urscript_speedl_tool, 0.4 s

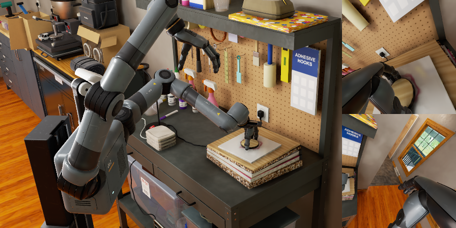R 48 491 1352, 0 100 0, 98 0 -19, 96, tips 17 -13 122, 29 106 123, 6 107 125, -18 107 121. L 274 996 1708, 0 100 1, -45 1 -89, 74, tips 16 -3 124, 28 -92 125, 6 -95 124, -16 -88 121. Camera 1115, -4 44 90, 100 8 0

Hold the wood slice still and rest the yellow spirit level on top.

speedl(in_tool([0.000, 0.000, 0.000, 0.00, 0.00, 0.00]), a=5) # right
rq_move(0) # right
set_thumb([0.000, 0.000, 0.000]) # right
set_index([0.000, 0.000, 0.000]) # right
set_middle([0.000, 0.000, 0.000]) # right
set_ring([0.000, 0.000, 0.000]) # right
speedl(in_tool([0.000, 0.000, 0.000, 0.00, 0.00, 0.00]), a=5) # left
rq_move(2) # left
set_thumb([0.002, 0.031, -0.003]) # left
set_index([0.003, -0.026, 0.000]) # left
set_middle([0.000, -0.024, 0.000]) # left
set_ring([-0.003, -0.033, 0.000]) # left
